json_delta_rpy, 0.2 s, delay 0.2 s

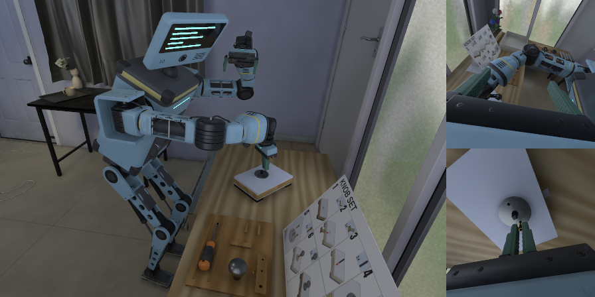R 565 0 86, 9 9 -99, -63 78 1, 8. L 411 40 491, 14 -92 -38, -99 -16 3, 110. Base. Camera 650 -1007 692, -24 85 -47, 96 29 3

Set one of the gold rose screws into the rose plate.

{"right": {"position": {"x": -0.3, "y": 0.1, "z": -4.2}, "rotation": {"roll": -0.2, "pitch": 0.1, "yaw": 0.0}, "grip": 0.00}}
